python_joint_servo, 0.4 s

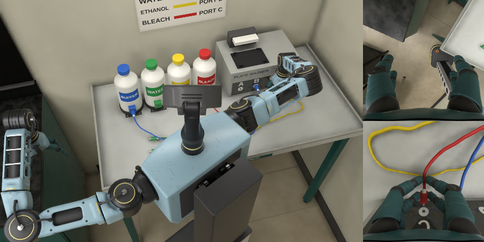R joints 58 106 -93 77 109 -57 -100, 245 -683 53, 4 -1 -100, 41 91 0, 1, tips 19 -7 132, 19 10 131, -19 14 131, -19 -12 131. L joints 101 77 -77 108 -80 112 -57, 409 365 316, 0 0 -100, 0 -100 0, 112, tips 19 66 131, 19 -66 131, -19 -66 131, -19 66 131. Torso joints 770. Base. Camera -389 349 1325, 50 -35 -79, -62 -79 -4
right.servo_j([1.010, 1.842, -1.625, 1.338, 1.898, -0.995, -1.745])
right.gripper.move(0.001)
right.move_thumb(0.019, -0.007, 0.132)
right.move_index(0.019, 0.010, 0.131)
right.move_middle(-0.019, 0.014, 0.131)
right.move_ring(-0.019, -0.012, 0.131)
left.servo_j([1.758, 1.337, -1.341, 1.879, -1.396, 1.948, -0.990])
left.gripper.move(0.112)
left.move_thumb(0.019, 0.066, 0.131)
left.move_index(0.019, -0.066, 0.131)
left.move_middle(-0.019, -0.066, 0.131)
left.move_ring(-0.019, 0.066, 0.131)
torso.move(0.770)
base.move(0.000, 0.000, 0.000)

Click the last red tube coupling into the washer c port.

right.servo_j([1.017, 1.831, -1.629, 1.317, 1.910, -0.985, -1.776])
right.gripper.move(0.000)
right.move_thumb(0.018, 0.028, 0.106)
right.move_index(0.019, -0.035, 0.093)
right.move_middle(-0.019, -0.030, 0.096)
right.move_ring(-0.019, 0.031, 0.095)
left.servo_j([1.757, 1.336, -1.341, 1.879, -1.396, 1.948, -0.990])
